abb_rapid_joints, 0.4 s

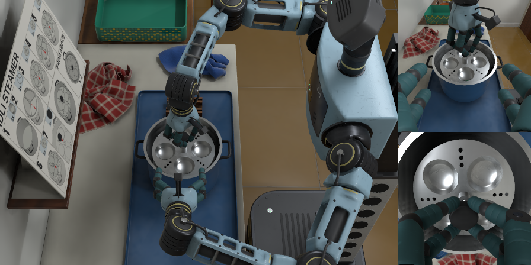R joints 96 9 -94 80 -84 88 -155, 475 28 191, 0 0 -100, 70 71 0, 8, tips 19 -13 129, 19 11 129, -19 11 129, -19 -12 129. L joints 52 67 -42 92 -43 80 -161, 476 220 290, 0 -90 -44, -100 0 0, 90, tips 19 53 131, 19 -53 131, -19 -53 131, -19 53 131. Torso joints 702. Base. Camera 435 930 1503, 0 -57 -82, -100 0 0
T_ROB_R: MoveAbsJ [96.3,9.1,-93.7,80.0,-83.7,88.2,-154.6], vmax, fine, tool0;
T_ROB_R: g_MoveTo 7.6;
T_ROB_R: Set_thumb [18.9,-12.6,128.8];
T_ROB_R: Set_index [18.6,11.2,129.0];
T_ROB_R: Set_middle [-18.6,11.1,129.2];
T_ROB_R: Set_ring [-18.6,-12.4,129.4];
T_ROB_L: MoveAbsJ [52.0,67.0,-42.0,92.2,-43.4,80.2,-161.1], vmax, fine, tool0;
T_ROB_L: g_MoveTo 89.6;
T_ROB_L: Set_thumb [18.6,52.9,131.4];
T_ROB_L: Set_index [18.6,-52.8,131.4];
T_ROB_L: Set_middle [-18.6,-52.8,130.9];
T_ROB_L: Set_ring [-18.6,52.9,130.8];
Set_torso [701.7];
Set_base [0.0,0.0,0.0];

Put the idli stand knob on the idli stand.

T_ROB_R: MoveAbsJ [95.2,9.2,-94.4,80.4,-84.7,87.0,-154.5], vmax, fine, tool0;
T_ROB_R: g_MoveTo 0.0;
T_ROB_R: Set_thumb [17.4,1.9,122.4];
T_ROB_R: Set_index [20.6,-14.8,113.0];
T_ROB_R: Set_middle [-16.6,-14.9,114.2];
T_ROB_R: Set_ring [-16.6,15.7,112.4];
T_ROB_L: Set_thumb [18.6,53.0,131.4];
T_ROB_L: Set_index [18.6,-53.0,131.4];
T_ROB_L: Set_middle [-18.6,-52.9,131.5];
T_ROB_L: Set_ring [-18.6,52.6,131.4];
Set_base [0.0,-0.1,0.0];
